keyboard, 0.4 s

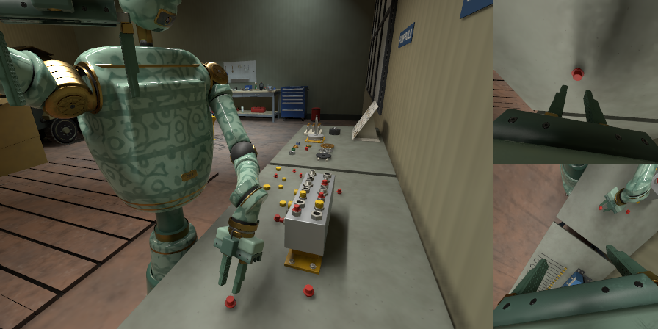R -201 12 313, 0 100 0, 88 0 47, 110. L -58 465 460, -25 91 -33, 80 0 -60, 32. Base. Camera 1395, -1 34 94, 100 4 0

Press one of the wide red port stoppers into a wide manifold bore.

L> f2 s1
